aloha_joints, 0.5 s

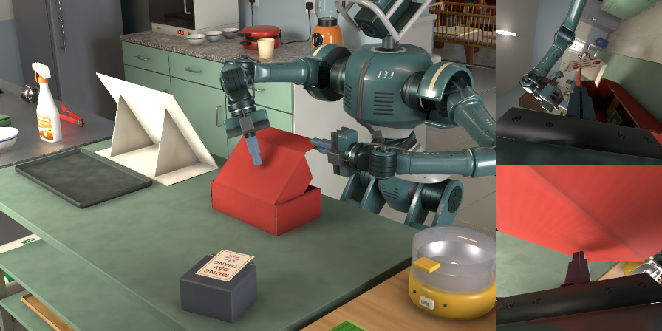R joints 98 16 -86 66 -72 79 1, 563 1 156, 4 40 -91, -76 60 24, 0. L joints 64 60 -69 105 -14 48 9, 442 90 191, 0 -100 0, -11 0 -99, 2. Torso joints 341. Base. Camera 1693 1220 777, -63 -69 -36, -73 68 -3
[1.117, 1.040, -1.202, 1.829, -0.252, 0.831, 0.150, 0.02, 1.704, 0.286, -1.493, 1.149, -1.264, 1.383, 0.013, 0.00, 0.341, 0.000, 0.000, 0.000]

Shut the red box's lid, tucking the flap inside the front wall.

[0.909, 0.968, -1.050, 1.759, -0.379, 0.884, -0.585, 0.00, 1.697, 0.282, -1.497, 1.177, -1.272, 1.366, 0.036, 0.00, 0.345, 0.000, 0.000, 0.000]
